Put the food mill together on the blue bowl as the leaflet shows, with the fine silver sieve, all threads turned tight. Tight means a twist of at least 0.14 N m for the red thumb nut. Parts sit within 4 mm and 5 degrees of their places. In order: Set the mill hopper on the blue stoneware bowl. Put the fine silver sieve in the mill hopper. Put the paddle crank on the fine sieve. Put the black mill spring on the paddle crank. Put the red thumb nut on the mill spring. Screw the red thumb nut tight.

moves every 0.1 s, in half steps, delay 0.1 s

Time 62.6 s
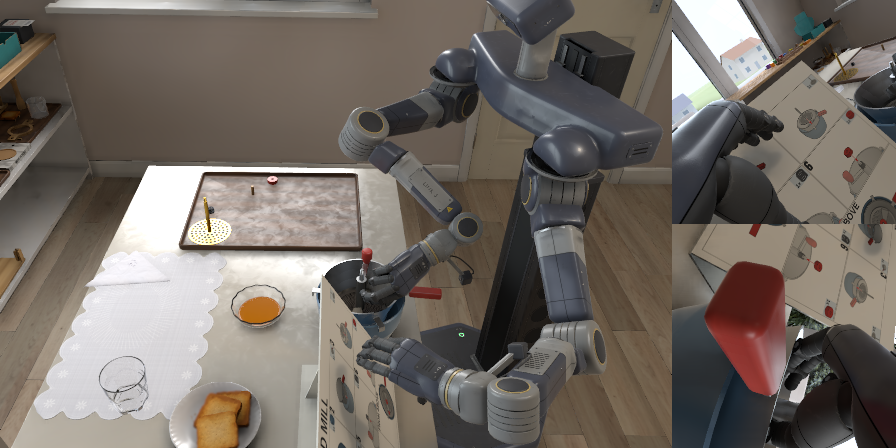C537 R524714477421554528465498406033t515522625i523571625m506571625r490541566l478540558e519650531 L529691403472586542570548447096t515512623i521394624m504394625r487393622l472396602e607691416

R541424488e518460483
R525412496l501499501e511452496
R497424518497504498500
R469446542494508495500
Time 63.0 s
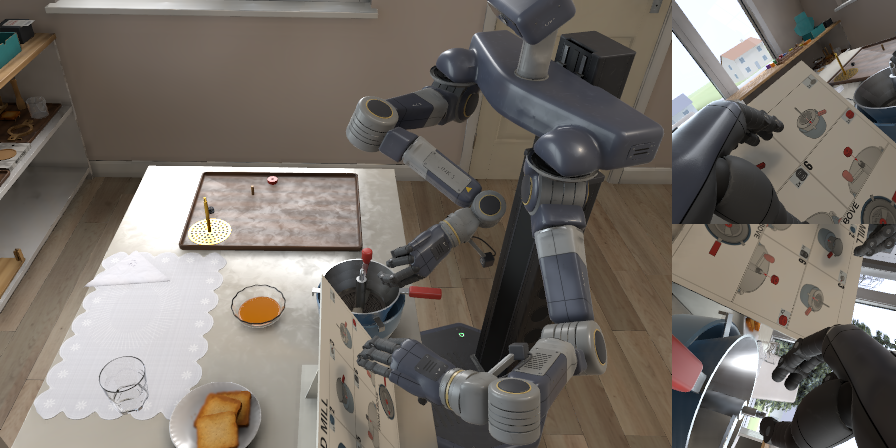C537 R532697475421554528465498406033t515522625i523571625m506571625r490541566l479539559e523642528 L529692403472586542570548447096t515512623i521394624m504394625r487393622l472396602e607691416

R443470560492510494500
R431488568492512494500e448484579
R429496571489514494500e455482584
R429498571489514494500
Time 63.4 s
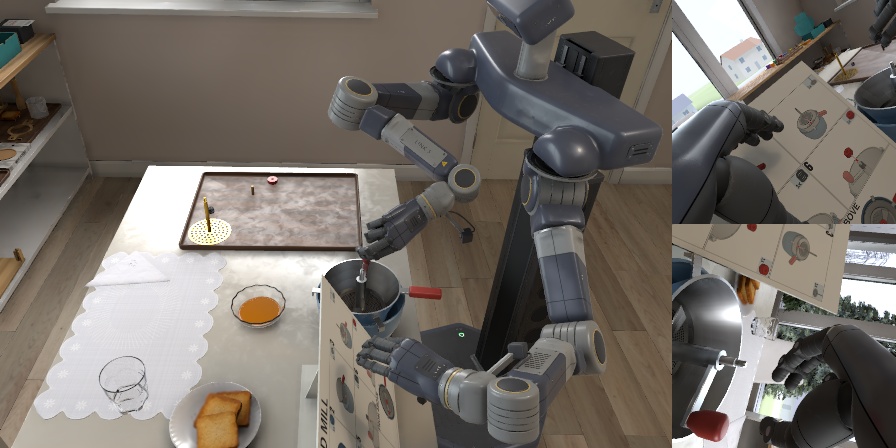C537 R519692488426560531457494410033t515522625i523571625m506571625r490541566l479539560e513637542 L529691403472586542570548447096t515512623i521394624m504394625r487393622l472396602e607691416

R427496573490512493500
R427496573490512493500
R427496573492512494500e482490604
R429498571492512494500e489486607
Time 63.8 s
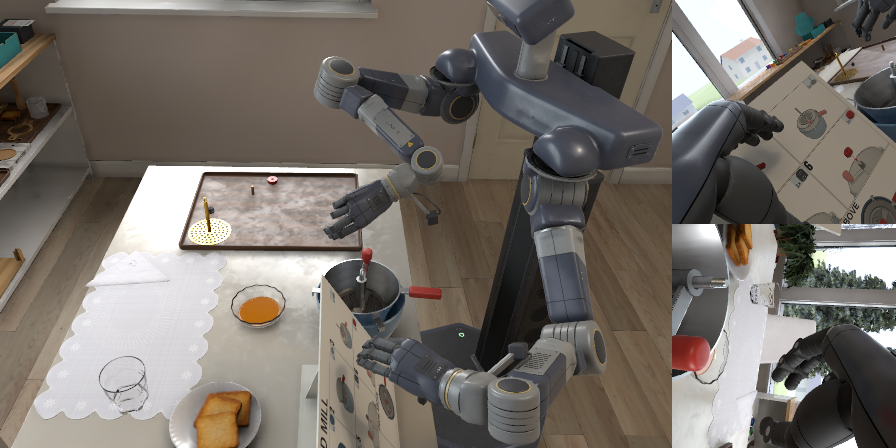C537 R503692504433566533448490415033t515522625i523571625m506571625r490541566l479539560e505635564 L529691403472586542570548447096t515512623i521394624m504394625r487393622l472396602e607691416

R427496570489512494500e499490612
R426496572489514494500e507494610
R427496573490512493500e517494608
R427496573490512493500e523496602
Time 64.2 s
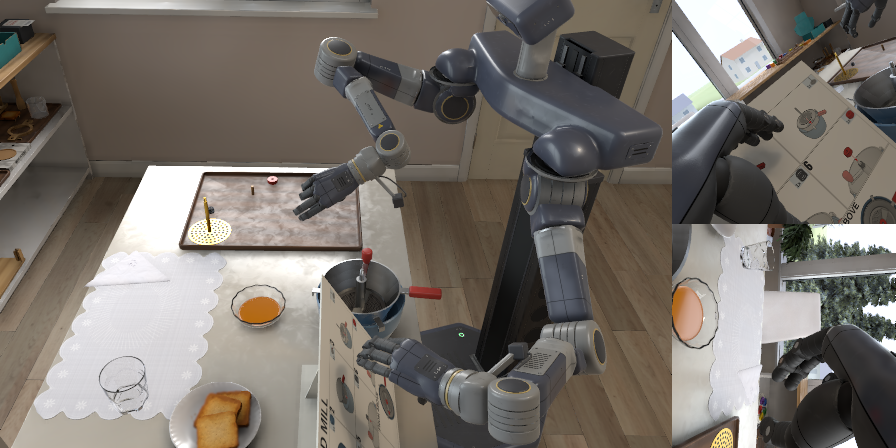C537 R486691519439572534440486421033t515522625i523571625m506571625r490541566l479539560e504632589 L529691403472586542570548447096t515512623i521394624m504394625r487393622l472396602e607691416

R427498573490512493500e529500594
R429498571490512493500e532502584
R429498571489514494500e531524581
R427500573489514494500e531542576
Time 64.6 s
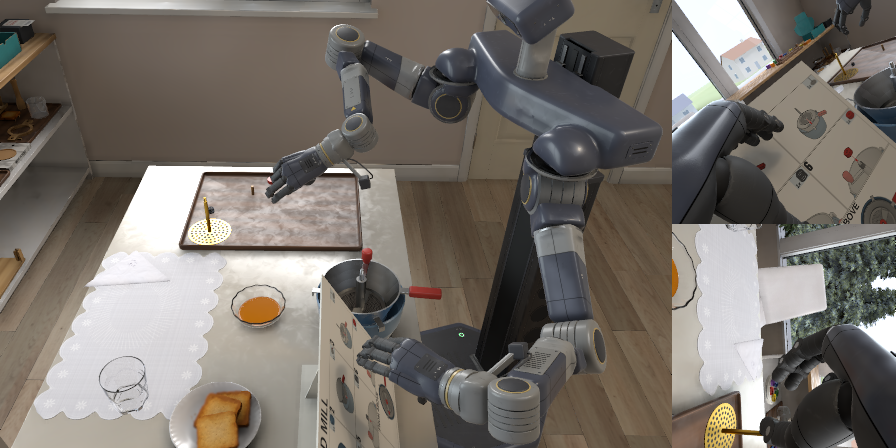C537 R470691535447578534432485428033t515522625i523571625m506571625r490541566l479539560e510632610 L529691403472586542570548447096t515512623i521394624m504394625r487393622l472396602e607690416

R427506573489514492500
R427510573487516490500
R427516570486518492500e522520534
R428520569484518491500e518520526
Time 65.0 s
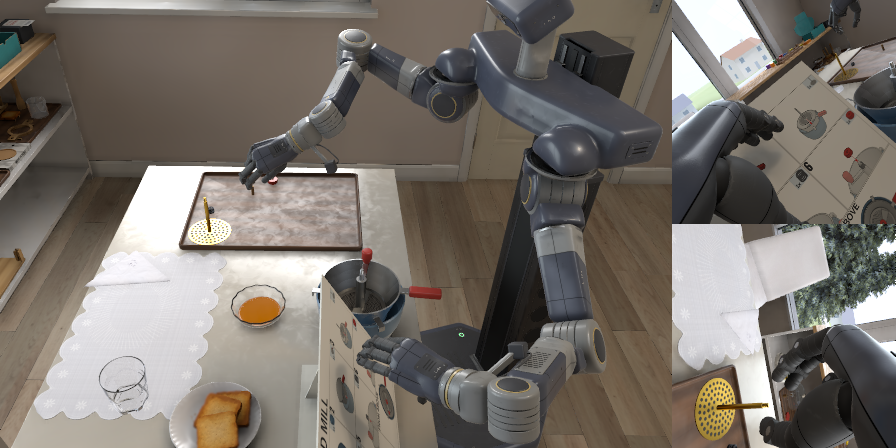C537 R454693550456584532423483439033t515522625i523571625m506571625r490541566l479539560e517639624 L529691403472586542570548447096t515512623i521394624m504394625r487393622l472396602e607690416

R431528568483520490500e513524520
R433534569481522488500
R435540566482524487500
R439546561482526487500
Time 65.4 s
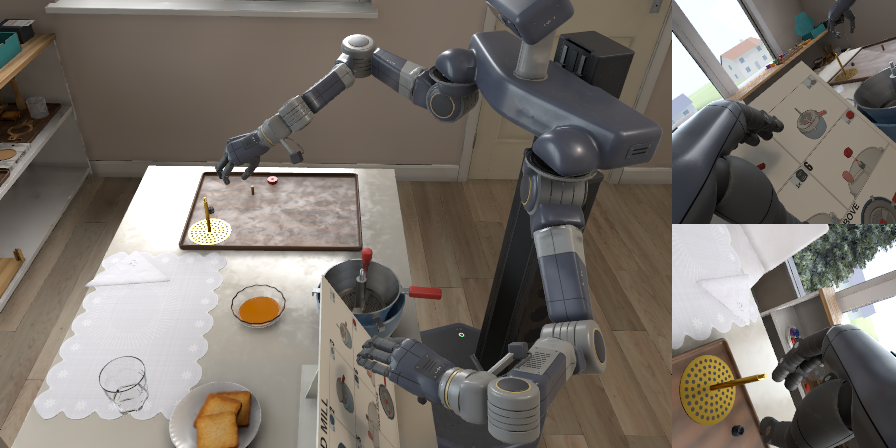C537 R439700565469591527413484454033t515522625i523571625m506571625r490541566l479539560e520644629 L529691403472586542570548447096t515512623i521394624m504394625r487393622l472396602e607691416

R445550554480526487500e488536489
R450552550480524487500e488536486
R455556546480524487500e486538482
R460558543480526487500e486538479
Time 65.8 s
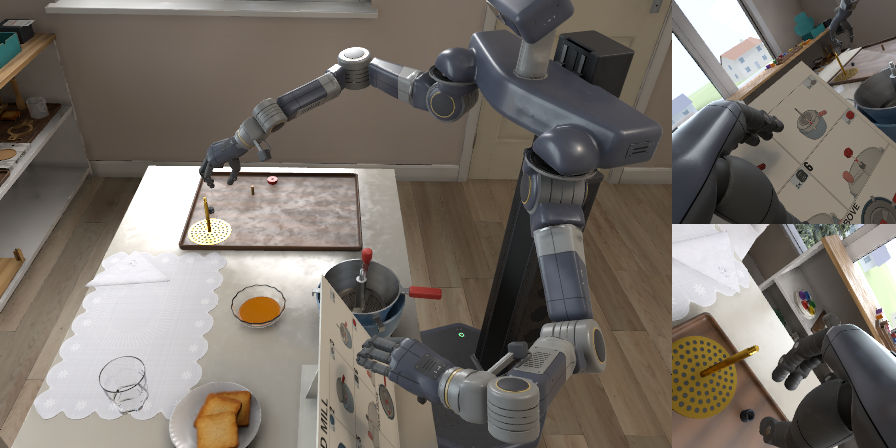C537 R427712576484597517404489474033t515522625i523571625m506571625r490541566l479539560e519652628 L529691403472586541570548447096t515512623i521394624m504394625r487393622l472396602e607690416

R464556538481524488500
R466552535486522489500
R473544530487518490500
R480534523488514493500
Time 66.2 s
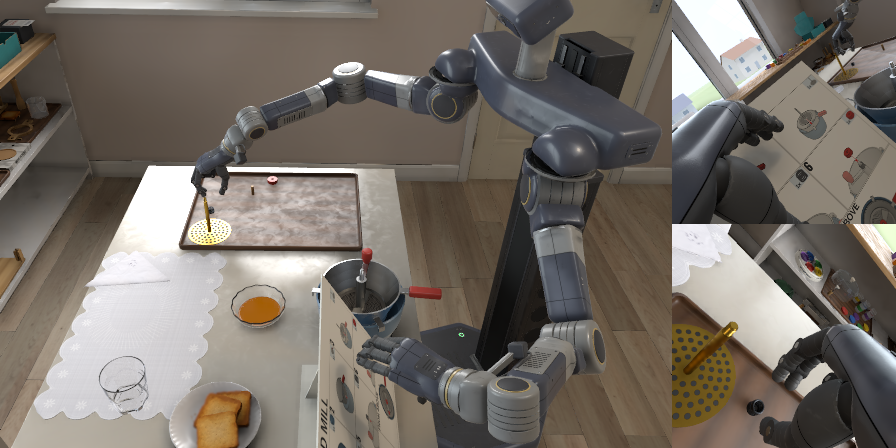C537 R419725584496600506400497493033t515522625i523571625m506571625r490541566l479539560e516660623 L529691403472587541570548447096t515512623i521394624m504394625r487393622l472396602e607691416

R487524518491510496500
R492516511495508496500
R495508506
hold
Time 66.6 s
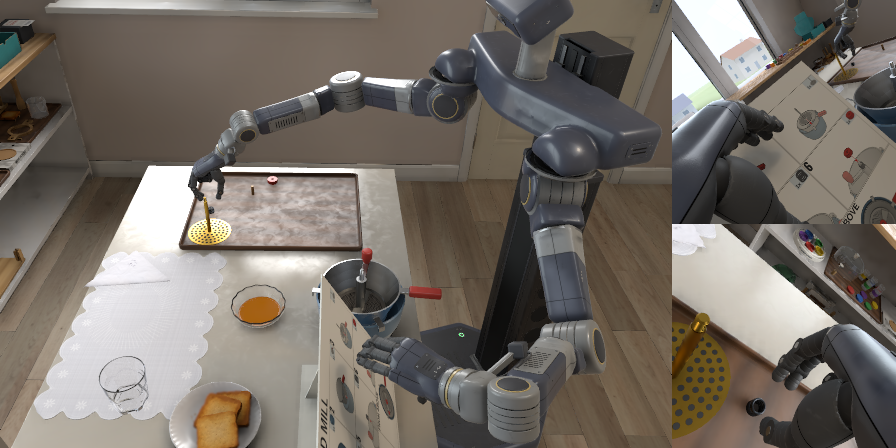C537 R416730587500600500400500501033t515522625i523571625m506571625r490541566l479539560e514665619 L529691403472587541570548447096t515512623i521394624m504394625r487393622l472396602e607691416

hold
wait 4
R503496500
hold
hold
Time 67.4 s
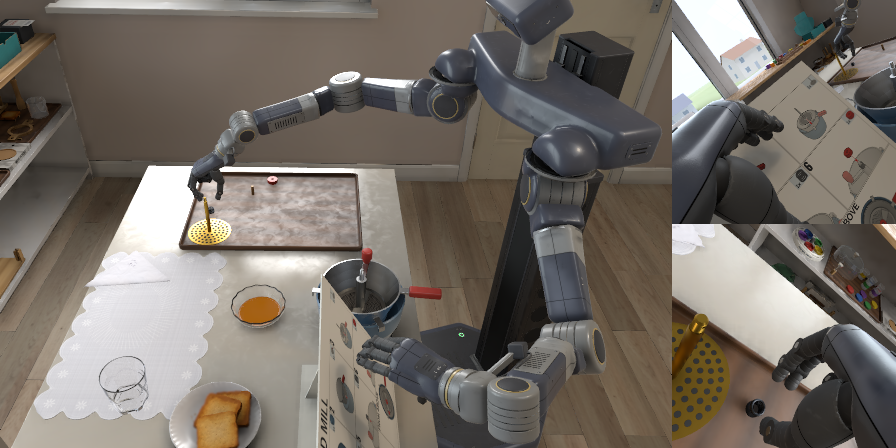C537 R416730587500600500400500500033t515522625i523571625m506571625r490541566l479539560e514665618 L529691403472586541570548447096t515512623i521394624m504394625r487393622l472396602e607691416

hold
R502510501
R502520501
R503530500
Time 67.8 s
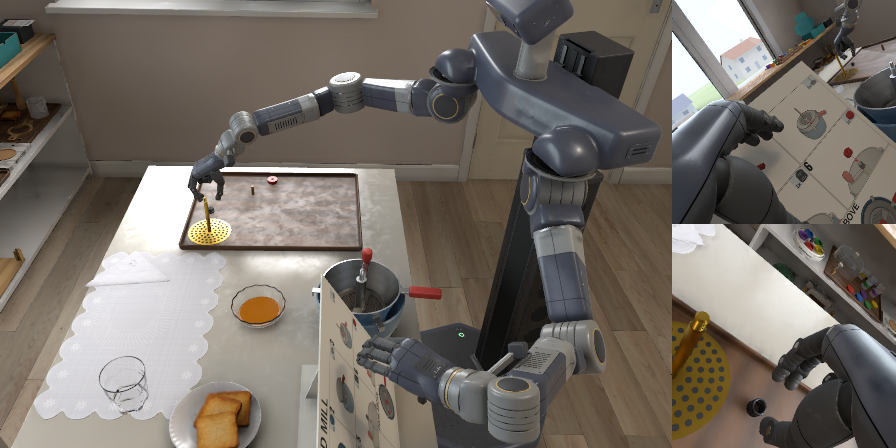C537 R416732587500600500400500500033t515522625i523571625m506571625r490541566l479539560e514665618 L529691403472586541570548447096t515512623i521394624m504394625r487393622l472396602e607691416

R503534500499500502500e500516490
R503534500e500514490
R503528502e496512489
R502520501
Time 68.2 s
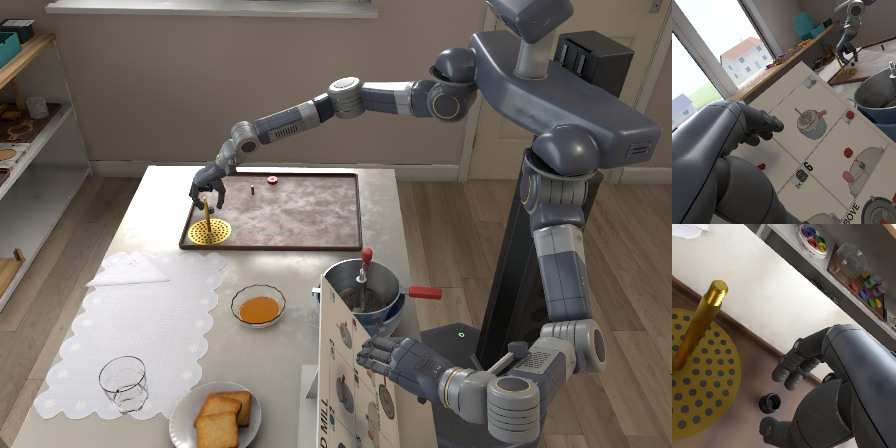C537 R416739587500600500400500500033t515522625i523571625m506571625r490541566l479539560e514669616 L529691403472587541570548447096t515512623i521394624m504394625r487393622l472396602e607690416

R502512501
hold
hold
hold
hold
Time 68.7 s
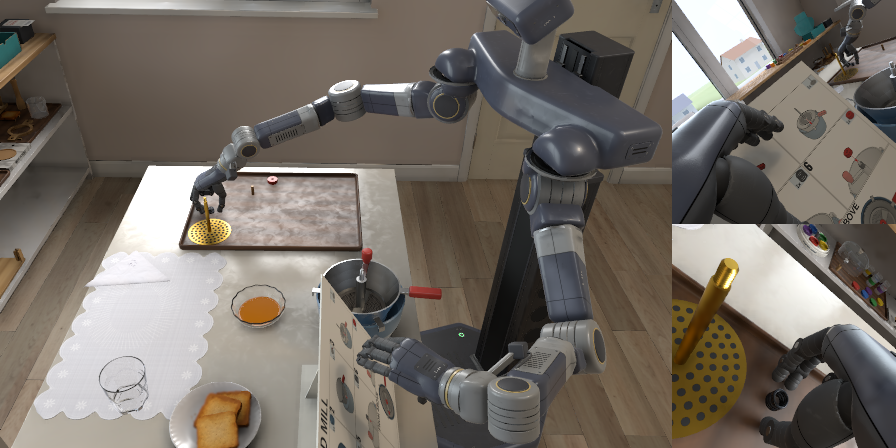C537 R416741587500600500400500500033t515523625i523571625m506571625r490541566l479539560e514670616 L529691403472586541570548447096t515512623i521394624m504394625r487393622l472396602e607691416

R503500500
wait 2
Rt500505500i500496500m500496500
Rt500506500i500495500m500495500
Ri500495500m500495500
Rt500506500i500495500m500495500
Rt500506500i500495500m500495500
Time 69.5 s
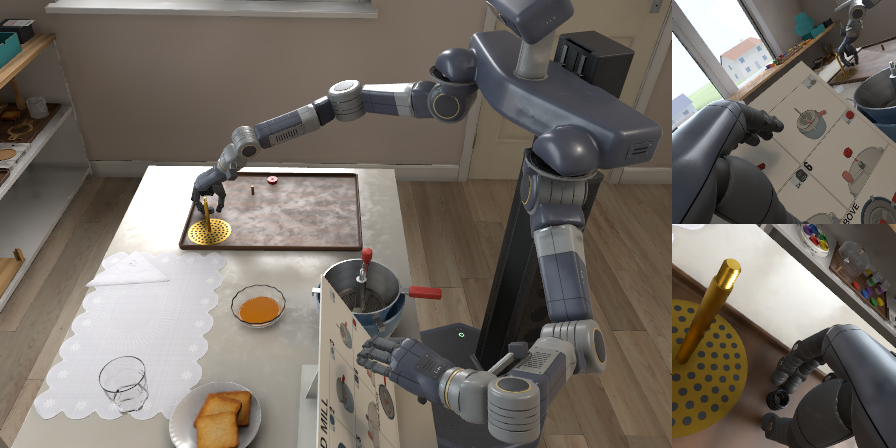C537 R416741587500600500400500500024t515527625i523566626m506566625r490541566l479539560e514670616 L529691403472586541570548447096t515512623i521394624m504394625r487393622l472396602e607691416

Ri500495500m500495500
Rt500506499i500494500m500495500
Rt500507499i500494500m500495500
Rt500504500i500494500m500495500
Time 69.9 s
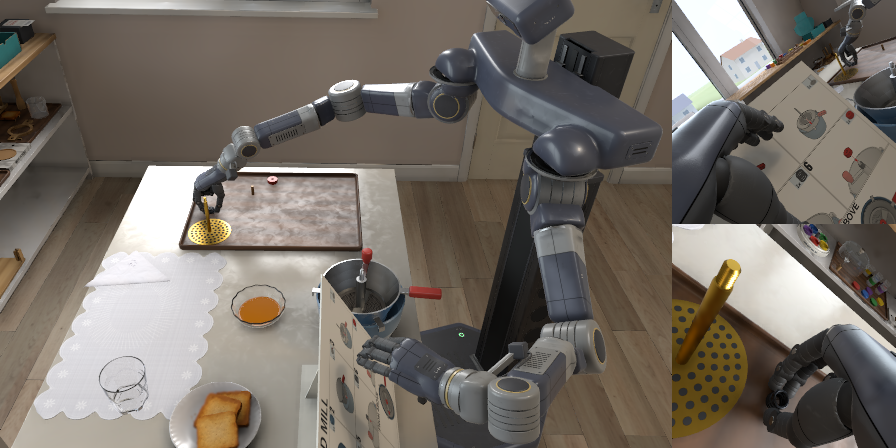C537 R416741587500600500400500500014t515531625i523560626m506561625r490541566l479539560e514670616 L529691403472586542570548447096t515512623i521394624m504394625r487393622l472396602e607691416

R502502501t500504499i500498499m500499499
Rt501508497i499497498m500498498r500500498l500501499
Rt501513495i499496497m500496497r500500497l501500497
R502498501i499495498
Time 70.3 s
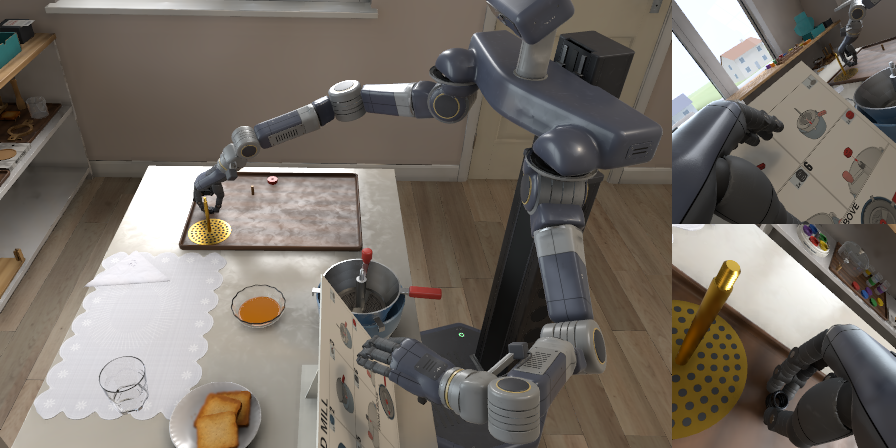C537 R416741587500600500400500500012t515532625i524558626m506559625r490541566l479539560e514670616 L529691403472586542570548447096t515512623i521394624m504394625r487393622l472396602e607691416

R502480501m500495498r500500497l501500497
R504458498t501511497i499494498r500500497l500500497
R513438490m499494498
R522426481r500500497l500500498
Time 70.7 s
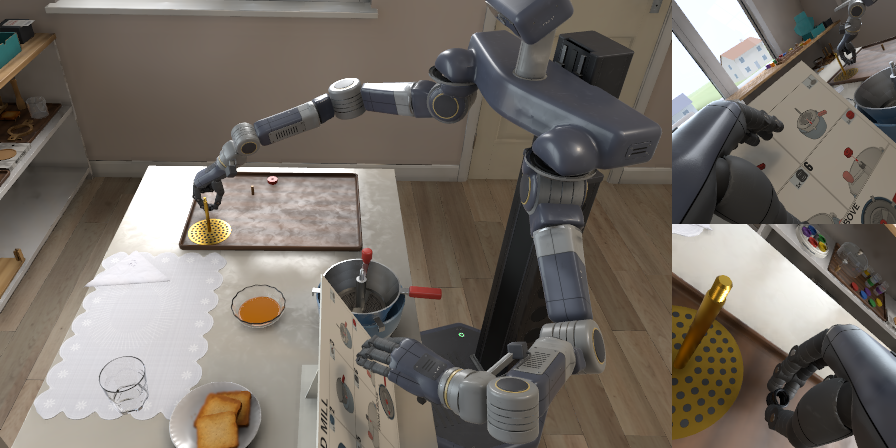C537 R416737587500600500400500500010t515534624i524559625m507559625r490540562l479539556e514668617 L529691403472587541570548447096t515512623i521394624m504394625r487393622l472396602e607691416

R531418468l500501498e502450521
R541418458
R546418455r500501497l500501498
R548420453
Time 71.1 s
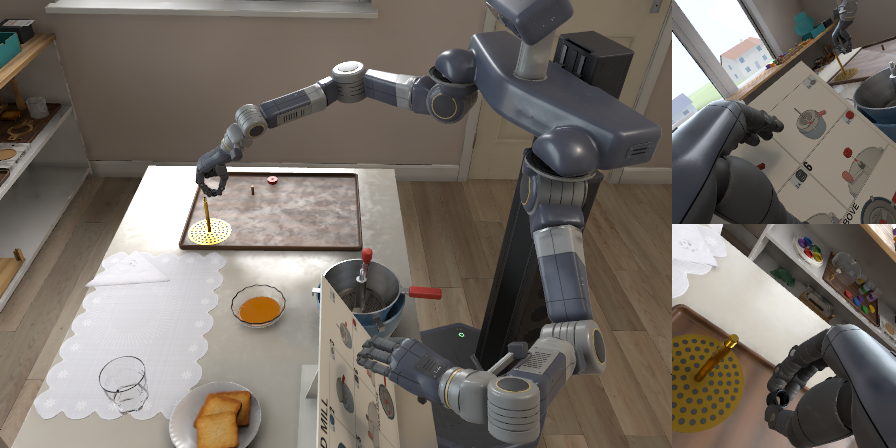C537 R423720580499600500400499500010t515534624i524558625m506559625r490540559l479540553e516658623 L529691403472586542570548447096t515512623i521394624m504394625r487393622l472396602e607691416

R552428447e501454506
R556436442r499501499l500501499
R561448436
R566458432e491472486
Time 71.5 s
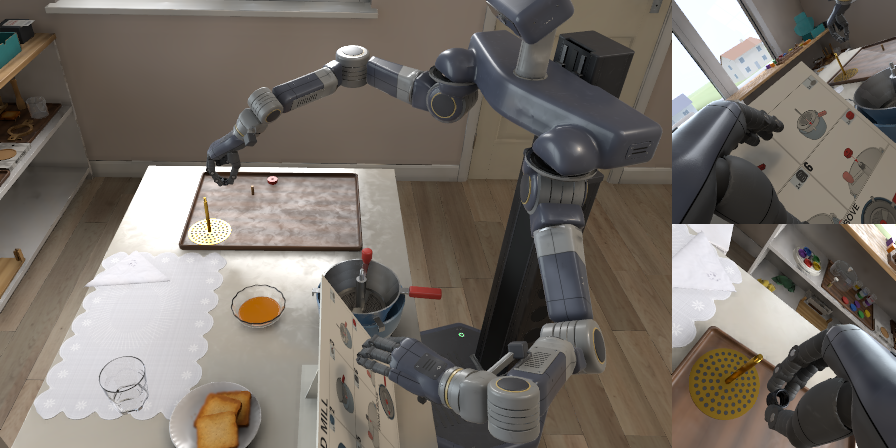C537 R434704568499600500400499501010t515534624i524558625m506559625r490541557l479541552e517649625 L529691403472586541570548447096t515512623i521394624m504394625r487393622l472396602e607690416

R569466429r500501499e489472482
R571474429e487474478
R571482429e481484468
R571486426e479484464
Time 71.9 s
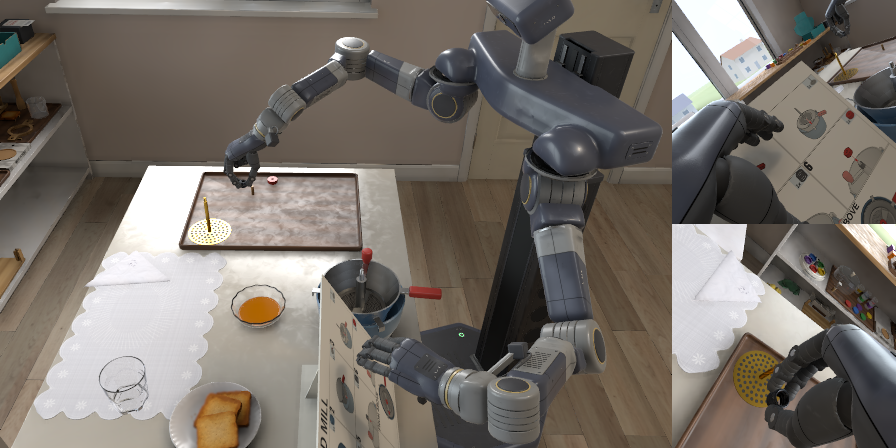C537 R449697552499600500400499501010t515534624i524558625m506559625r490542556l478541551e515642622 L529691403472586542570548447096t515512623i521394624m504394625r487393622l472396602e607690416

R571490426e477484458
R573496427
R573498427
R571500426e473496437
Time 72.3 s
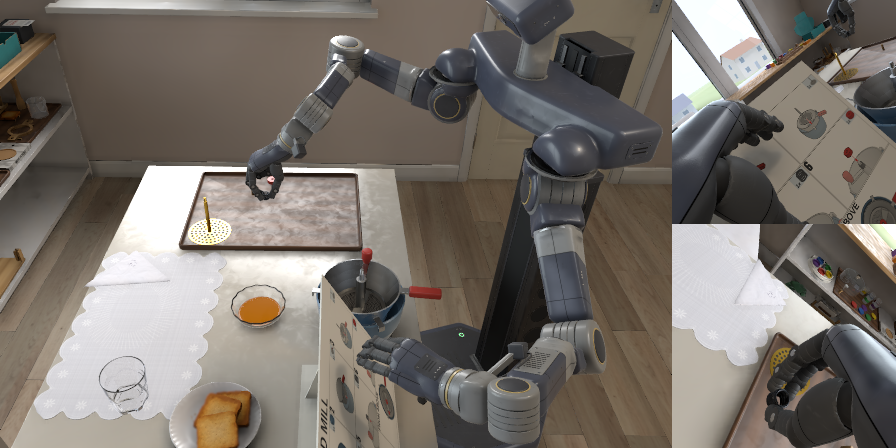C537 R465695536499600500400499500010t515534624i524558625m506559625r490543556l478541551e510639613 L529691403472586542570548447096t515512623i521394624m504394625r487393622l472396602e607691416

R573500427e474494428
R573500427e477494420
R573500427e481496416
R573500427500500497500e485500414
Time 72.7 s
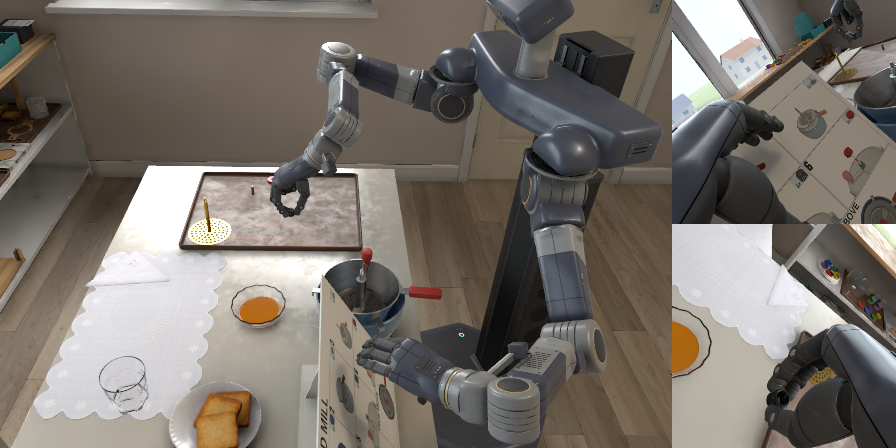C537 R480695519499600500400499501010t515534624i524558625m506559625r490543556l478541551e505638598 L529692403472586541570548447096t515512623i521394624m504394625r487393622l472396602e607690416

R573500427e489504412
R573500427e495504406
R573500427e502502404
R571502429e509504404
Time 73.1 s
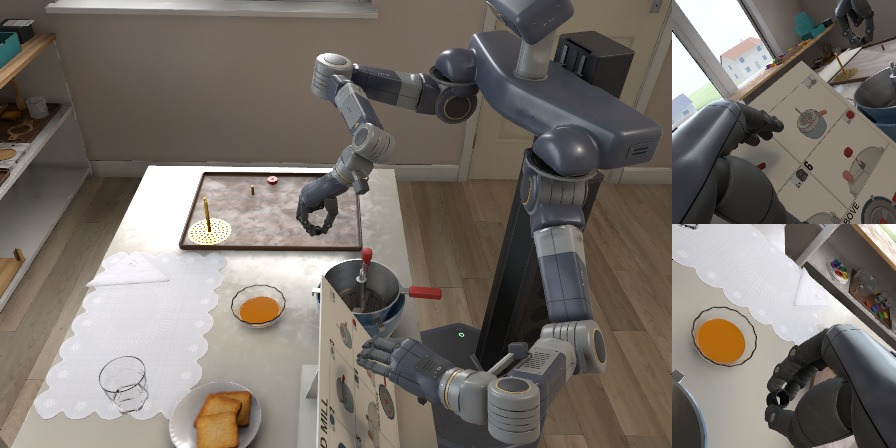C537 R496695502500600500400500501010t515534624i524558625m506559625r490543556l478541551e502638578 L529691403472586541570548447096t515512623i521394624m504394625r487393622l472396602e607690416

R568502433e515506411
R561500439e520506417
R551498448e521506428
R543500460e519504444
